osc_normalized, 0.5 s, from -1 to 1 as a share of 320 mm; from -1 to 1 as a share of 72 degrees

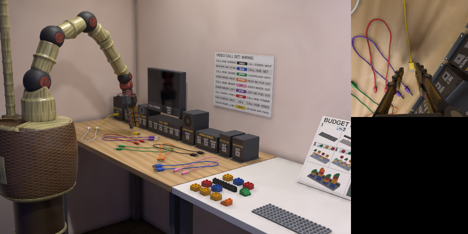R 635 54 865, 7 -18 -98, 95 32 1, 35. Base. Camera -859 -1937 1451, 66 72 -21, 74 -68 0

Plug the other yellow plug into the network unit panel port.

[0.014, 0.013, -0.062, -0.003, 0.002, 0.057, 0.59, 0.000, 0.000, 0.000]
